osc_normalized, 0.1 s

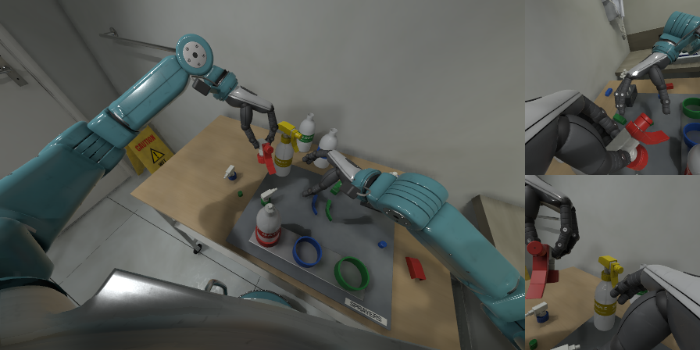R 432 -45 1034, 11 63 -77, 98 5 18, 86, tips 15 -4 124, 22 97 125, 4 97 125. L 464 83 1099, -34 -22 -91, -46 88 -4, 13, tips 16 -31 124, 21 -60 125, 4 -58 125. Base. Camera 129 15 1397, 61 12 -78, 20 -98 0

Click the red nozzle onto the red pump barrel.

[-0.052, 0.003, 0.000, 0.022, 0.019, 0.051, -0.79, 0.000, 0.000, 0.000, 0.000, 0.000, 0.000, 0.000, 0.000, 0.000, -0.037, -0.013, 0.059, 0.005, -0.058, -0.105, 1.00, 0.000, 0.000, 0.000, 0.000, 0.000, 0.000, 0.000, 0.000, 0.000, 0.000, 0.000, 0.000]
